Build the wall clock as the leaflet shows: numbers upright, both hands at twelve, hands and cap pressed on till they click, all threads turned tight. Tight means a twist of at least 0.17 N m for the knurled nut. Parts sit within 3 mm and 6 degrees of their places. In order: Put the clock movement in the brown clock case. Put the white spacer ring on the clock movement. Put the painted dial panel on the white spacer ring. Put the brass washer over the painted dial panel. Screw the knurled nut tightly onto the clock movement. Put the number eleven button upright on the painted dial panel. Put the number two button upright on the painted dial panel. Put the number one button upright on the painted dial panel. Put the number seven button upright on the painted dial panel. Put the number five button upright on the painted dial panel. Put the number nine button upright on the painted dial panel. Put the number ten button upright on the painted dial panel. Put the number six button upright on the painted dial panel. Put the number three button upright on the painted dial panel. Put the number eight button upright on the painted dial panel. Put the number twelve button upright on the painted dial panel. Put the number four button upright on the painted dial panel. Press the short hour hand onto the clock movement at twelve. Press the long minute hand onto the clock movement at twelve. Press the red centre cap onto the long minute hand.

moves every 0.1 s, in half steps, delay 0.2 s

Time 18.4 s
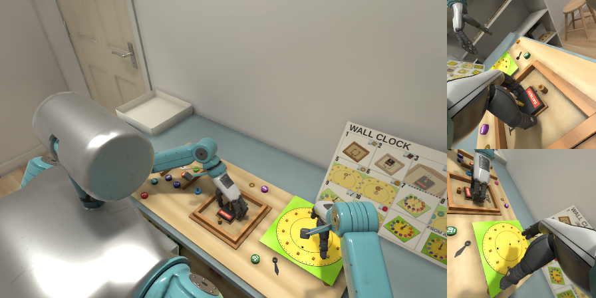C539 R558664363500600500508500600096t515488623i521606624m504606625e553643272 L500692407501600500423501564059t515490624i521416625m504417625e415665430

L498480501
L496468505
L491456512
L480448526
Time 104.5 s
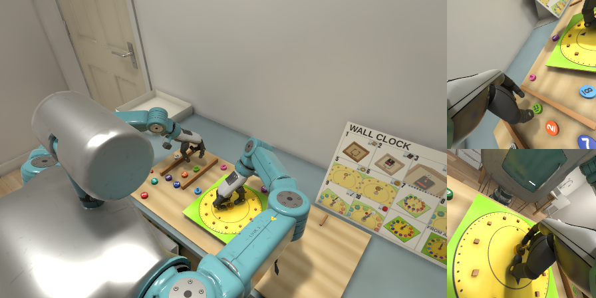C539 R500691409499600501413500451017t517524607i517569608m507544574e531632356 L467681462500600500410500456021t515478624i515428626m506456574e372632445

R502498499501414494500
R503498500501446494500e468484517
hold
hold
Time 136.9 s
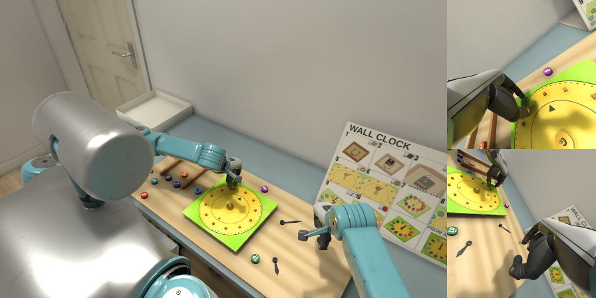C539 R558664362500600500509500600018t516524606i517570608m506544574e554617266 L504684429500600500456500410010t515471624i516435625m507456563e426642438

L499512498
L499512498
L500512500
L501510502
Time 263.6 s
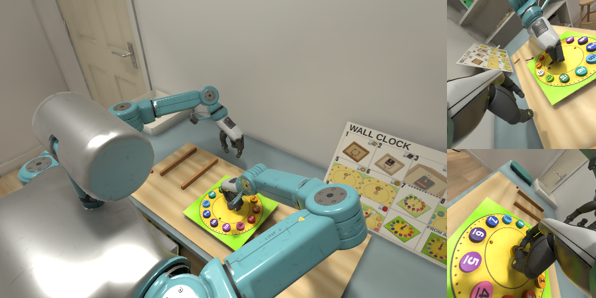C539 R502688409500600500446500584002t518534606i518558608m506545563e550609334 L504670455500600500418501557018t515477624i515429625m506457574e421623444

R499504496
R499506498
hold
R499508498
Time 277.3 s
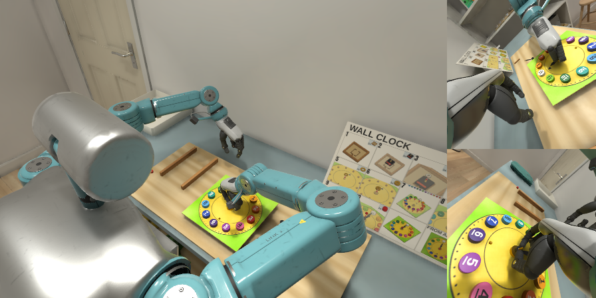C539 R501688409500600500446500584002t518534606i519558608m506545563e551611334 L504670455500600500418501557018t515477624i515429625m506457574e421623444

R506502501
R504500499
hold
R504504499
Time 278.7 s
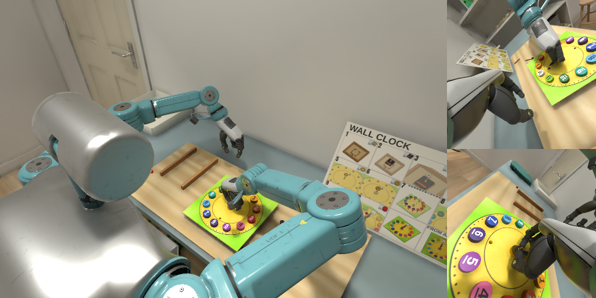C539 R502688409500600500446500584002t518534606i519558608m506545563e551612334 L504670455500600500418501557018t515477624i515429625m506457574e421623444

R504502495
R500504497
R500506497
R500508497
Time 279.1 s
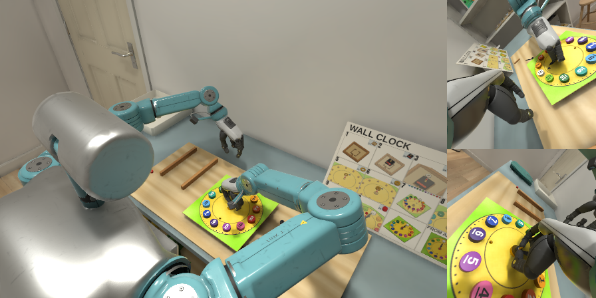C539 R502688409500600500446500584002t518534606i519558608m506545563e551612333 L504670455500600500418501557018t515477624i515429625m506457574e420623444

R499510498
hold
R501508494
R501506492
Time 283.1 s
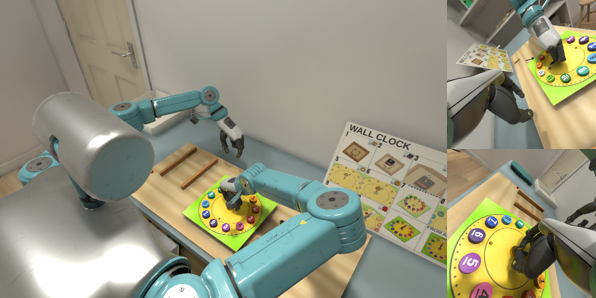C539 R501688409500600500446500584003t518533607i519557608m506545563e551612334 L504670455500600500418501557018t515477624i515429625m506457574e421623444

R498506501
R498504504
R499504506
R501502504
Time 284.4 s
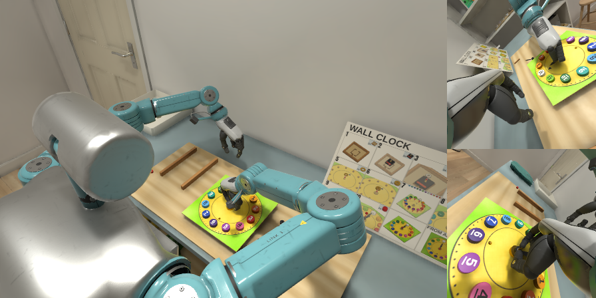C539 R501688410500600500446500584003t519533607i519556607m506545563e551612334 L504670455500600500418501557018t515477624i515429625m506457574e421623444

R506502501
R506502501
R508502501
R507498499
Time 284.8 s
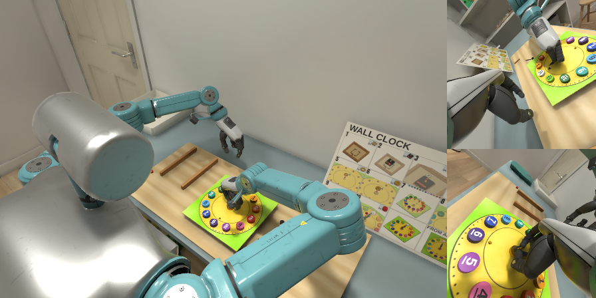C539 R502688410500600500446500584003t519533607i518557608m506545563e551612334 L504670455500600500418501557018t515477624i515429625m506457574e421623444

R504500499
R500504500
R500508500
R500510500
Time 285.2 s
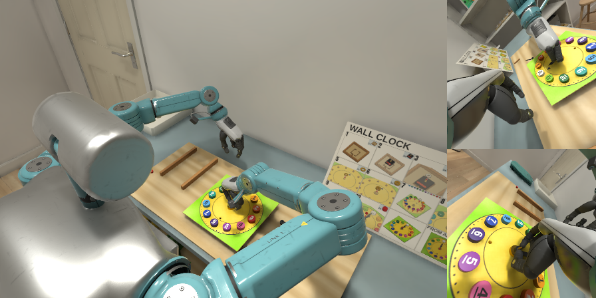C539 R502688410500600500446500584002t519534607i518557608m506545563e551612333 L504670455500600500418501557018t515477624i515429625m506457574e420623444

R500510500
R500510500
R502508499
R504506495
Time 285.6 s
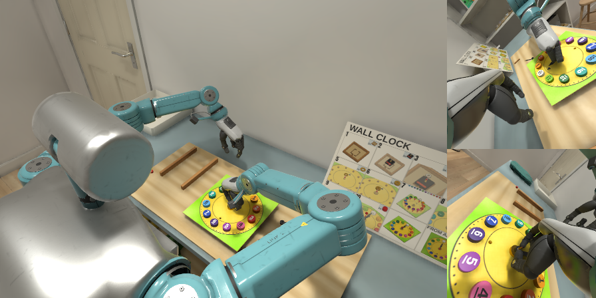C539 R502688410500600500446500584003t519533606i518557608m506545563e551613333 L504670455500600500418501557018t515477624i515429625m506457574e421623444

hold
R502504496
R502502493
R504504492
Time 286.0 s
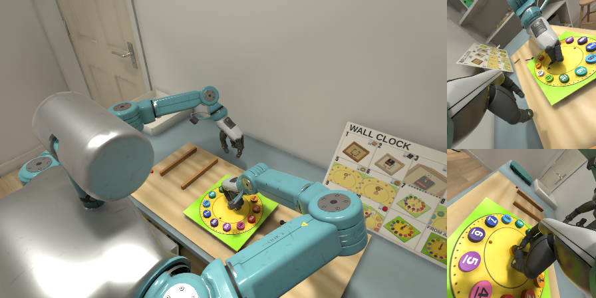C539 R502688409500600500446500584002t519534606i518558608m506545563e551613333 L504670455500600500418501557018t515477624i515429625m506457574e420623444

R505502491t499506497i502492496
R502502496
R499506498i502490495
R499508498
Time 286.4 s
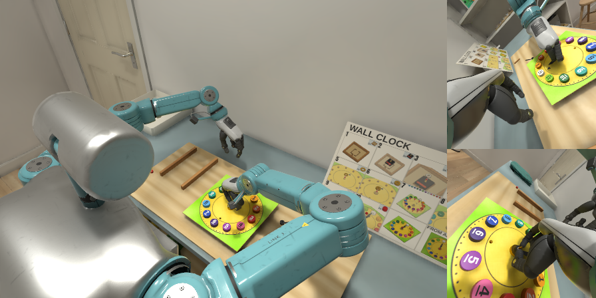C539 R503688409500600500446500584001t519536606i519559608m506545563e552613333 L504670455501600500418501557018t515477624i515429625m506457574e420623444

R499508498
R500510497
hold
R501506492
R500506490
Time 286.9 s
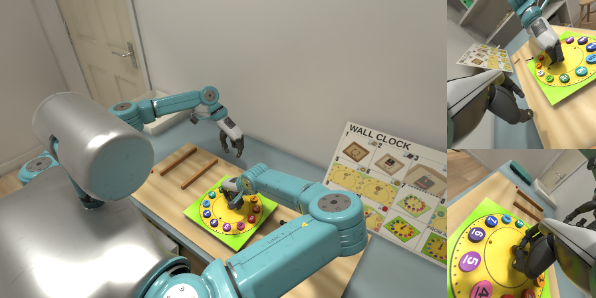C539 R502688409500600500446500584002t518534606i519558608m506545563e551613333 L504670455500600500418501557018t515477624i515429625m506457574e421623444

R500504487
R501502489
R502504496
R500508500
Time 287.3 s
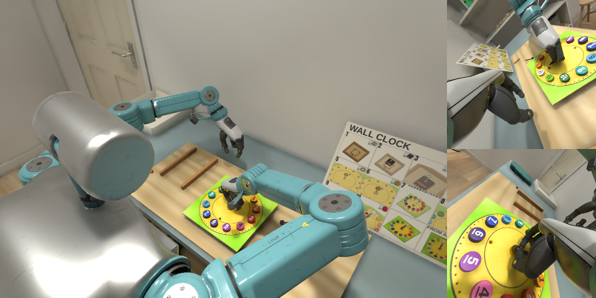C539 R502688409500600500446500584002t518535606i519559608m506545563e552613333 L504670455500600500418501557018t515477624i515429625m506457574e420623444

R502508499
hold
hold
R499502498t500503499i500495498
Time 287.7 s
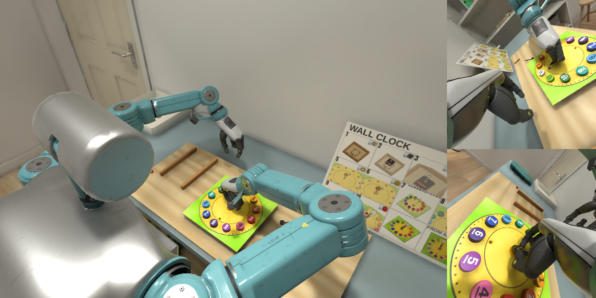C539 R502688409500600500446500584002t518534606i519558608m506545563e551613333 L504670455501600500418501557018t515477624i515429625m506457574e421623444

R499504498t500501500i500500501
R498504497t500499500i500501500
R498506497t500498500i500502500
Rt500497500i500503500
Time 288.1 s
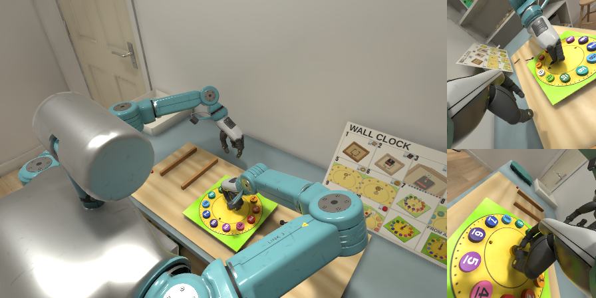C539 R502688409500600500446500584002t518534606i519558608m506545563e551613333 L504670455500600500418501557018t515477624i515429625m506457574e421623444

R500504500t500496500i500503500
R500506500t500496500i499506500m500499504
R498508501i499504500m500498507
Rm500498507
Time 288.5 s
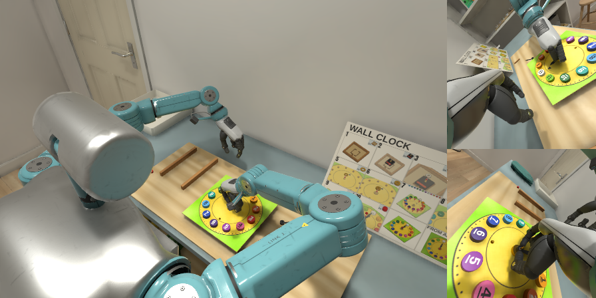C539 R502689409500600500446500584007t518531606i519562608m506545563e551613333 L504670455500600500418501557018t515477624i515429625m506457574e421623444

Rm500500506
Rm500501505
hold
hold
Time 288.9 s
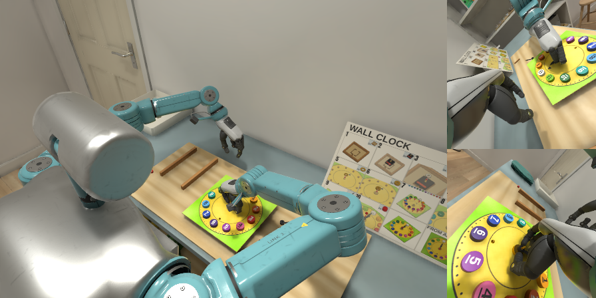C539 R502690409500600500446500584010t518529606i518565608m506543571e551614333 L504670455500600500418501557018t515477624i515429625m506457574e421623444

R500496500
R500492500
hold
hold
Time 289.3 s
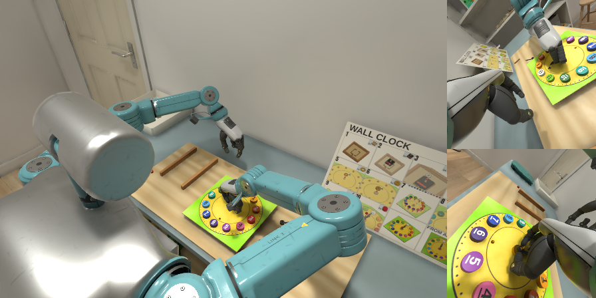C539 R501689409500600500446500584010t518529606i518565608m506544574e551614333 L504670455500600500418501557018t515477624i515429625m506457574e421623444

R500500500
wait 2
Rt500504501i500495500
hold
Rt500504500i501495499
Rt500503500i501494500
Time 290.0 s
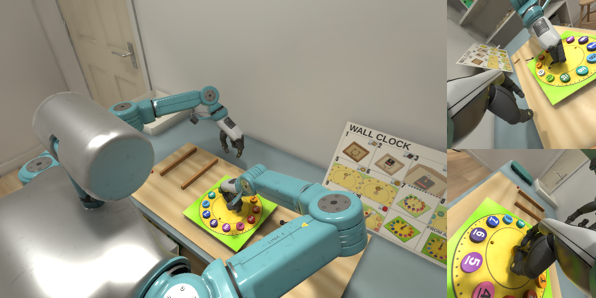C539 R501689409500600500446500584008t518531606i518563608m506544574e551613333 L504670455500600500418501557018t515477624i515429625m506457574e421623444

hold
Rt500500499i500498499
Rt501507495i501493494m500500498
Rt502514491i503487490m500500497
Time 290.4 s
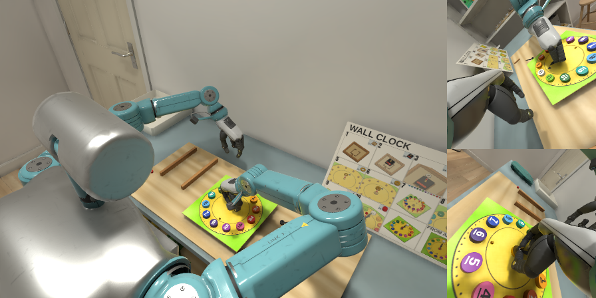C539 R501689409500600500446500584003t518533607i518558609m506544574e551613333 L504670455500600500418501557018t515477624i515429625m506457574e421623444

Rt502516491i503485490m500500497
Rt502516491i504483490m500500497
Rt502517491m500500497
Rt501517490m500500497
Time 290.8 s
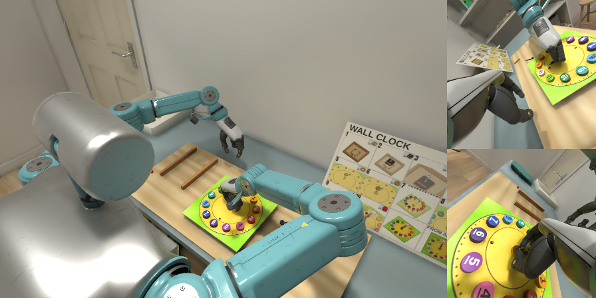C539 R501689409500600500446500584002t518534606i519558607m506544571e551613333 L504670455500600500418501557018t515477624i515429625m506457574e421623444

Rm500500497
R499504498
R500508500m500500497
R500510500
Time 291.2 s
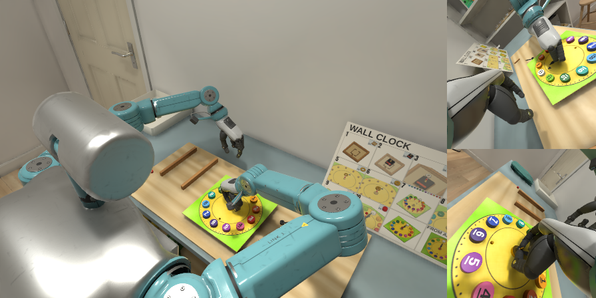C539 R501689409500600500446500584002t518534606i518558608m507544567e551613333 L504670455500600500418501557018t515477624i515429625m506457574e421623444

R500514500i504483489m500500497
R500518500
R502520499
R499520498m500501499
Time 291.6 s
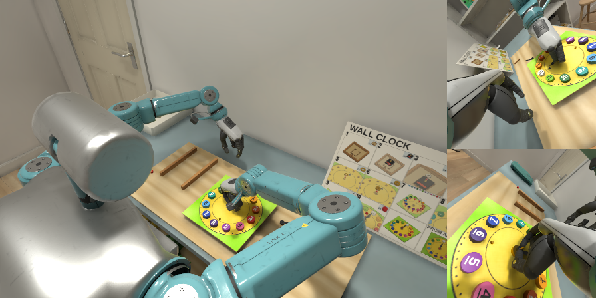C539 R501689409500600500446500584002t518534606i518558608m507544564e551613333 L504670455500600500418501557018t515477624i515429625m506457574e421623444

hold
R499520498498500501500
hold
R499516498
R499508498
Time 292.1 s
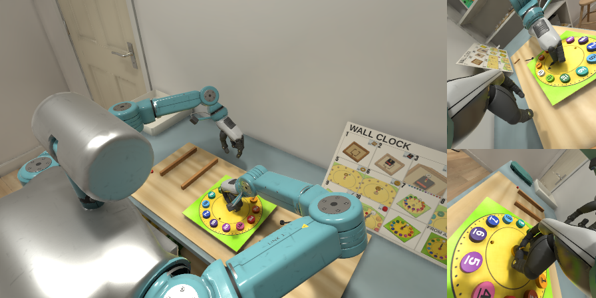C539 R501689409500600501446499584003t518534606i518558608m507545563e552614333 L504670455500600500418501557018t515477624i515429625m506457574e421623444

R499502498
R499498498
hold
R500498500
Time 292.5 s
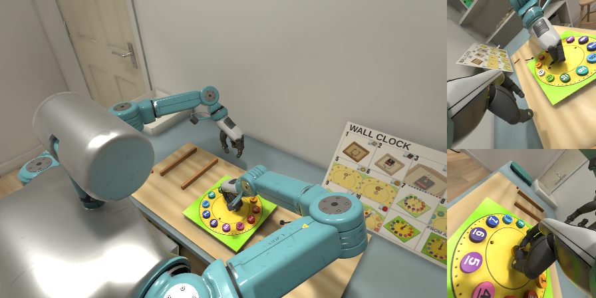C539 R501689409499600500446499584002t518534606i518558608m507545563e552614333 L504670455500600500418501557018t515477624i515429625m506457574e421624444

R500498500
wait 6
R502496499
hold
hold
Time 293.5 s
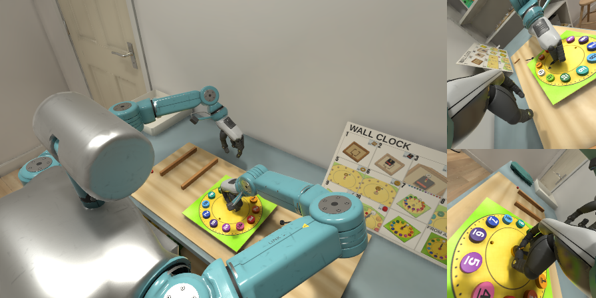C539 R501689409499600500446500584002t518534606i518558608m507545563e552614333 L504670455500600500418501557018t515477624i515429625m506457574e421623444

hold
Rt501509495i502491495
Rt499500500i500499500
Rt500499500i500501500
Rt500498500i500502500
Rt500497500i499503499
Rt500496500i499503500
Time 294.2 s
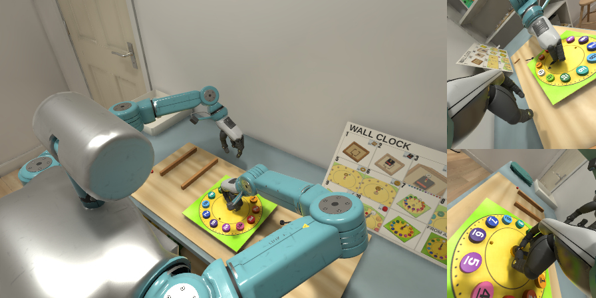C539 R501688409499600500446500584003t518534606i518558609m507545563e552613333 L504670455500600500418501557018t515477624i515429625m506457574e421623444

Rt500495501i499506500m500499504
Rt499497500m500499506
Rm500500507
Ri500501499m500500506
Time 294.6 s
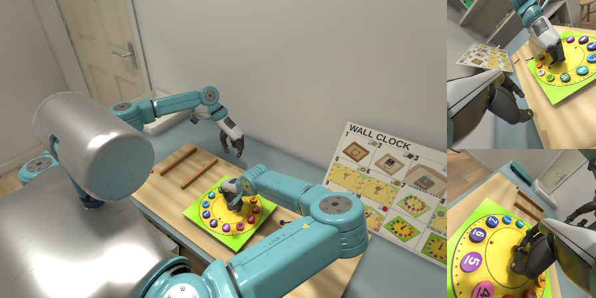C539 R502688409499600500446500584009t518529607i518562608m507544564e552613332 L504670455500600500418501557018t515477624i515429625m506457574e421623444

Rm500500505
Rm500500504
hold
hold
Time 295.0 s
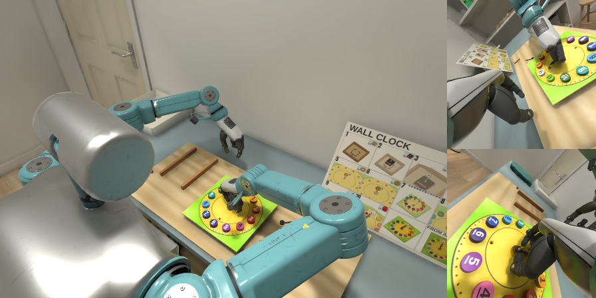C539 R502688409499600500446500584012t517528606i517565608m507544572e552614333 L504670455500600500418501557018t515477624i515429625m506457574e421623444

hold
hold
R498502501
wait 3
R500492500t500499500i500501500
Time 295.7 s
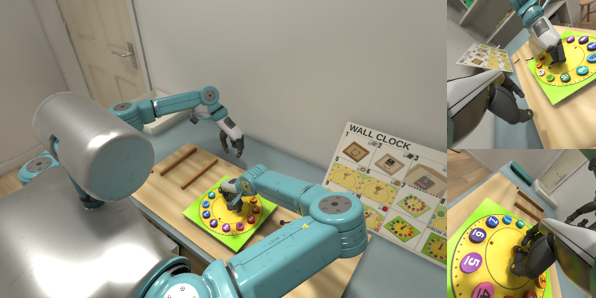C539 R501689409499600500446500584012t517528606i517566607m507544574e552614333 L504670455500600500418501557018t515477624i515429625m506457574e421623444

R502484499
R510474497500506500500i500501500
R522470493500514500500e505472481
R545474486500528500500
R565482480500542500500
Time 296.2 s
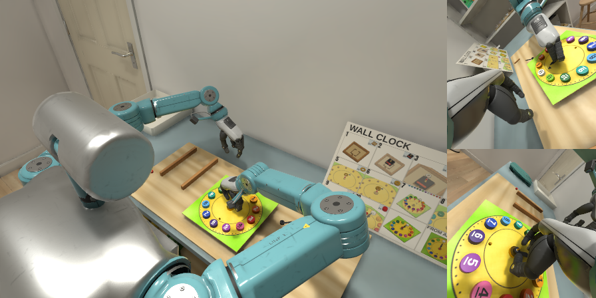C539 R502686408499600500447500585013t517527606i517566608m507544574e552612332 L504670455500600500418501557018t515477624i515429625m506457574e421623444

R583496474500552500500
R596504471500560500500
R601512467497564500500
R600516469499564498500e515514448
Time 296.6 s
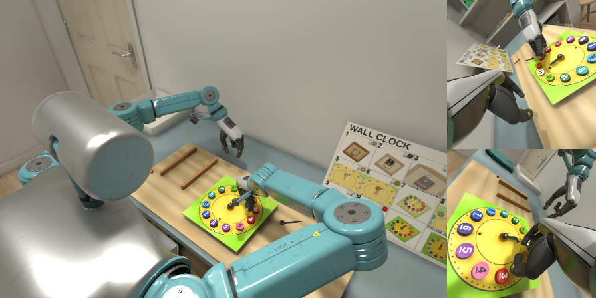C539 R515682405499600501473499596013t517527606i517567608m507544574e556608322 L504670455500600500418501557018t515477624i515429625m506457574e421623444

R586516474500556500500e509510463
R568514480500544500500e506512475
R546510487499530498500
R528506491499518498500
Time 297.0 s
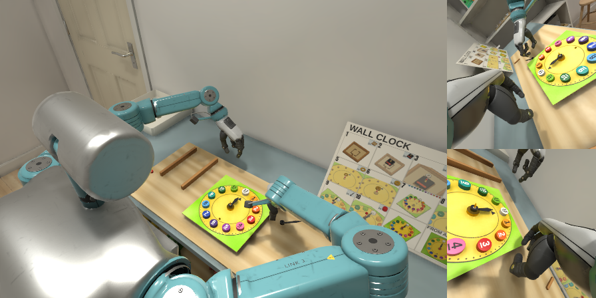C539 R536685398499600500518500598013t517527606i517567608m507544574e559611311 L504670455500600500418501557018t515477624i515429625m506457574e421623444

R512504496
R503502498500502500500
R500500500
hold
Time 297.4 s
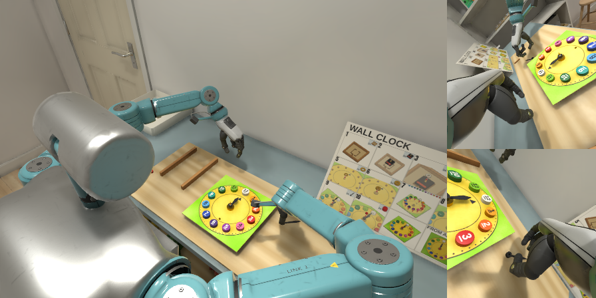C539 R543686396500600500533500594013t517527606i517567608m507544574e560613308 L504670455500600500418501557018t515477624i515429625m506457574e421623444

hold
Lt501501501i500499501
Lt500508502i499490502
Lt500521502i499478501
Lt500527500i500471498
Lt501527497i501478497
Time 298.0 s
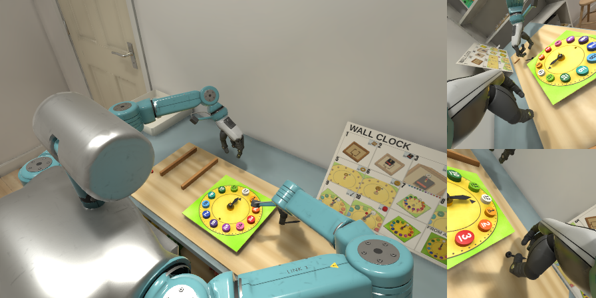C539 R543686396500600500533500594013t517527606i517567608m507544574e560613308 L504670455500600500418501557022t515479625i515426626m506457574e421623444

Li501487497
hold
Lt500503499
hold
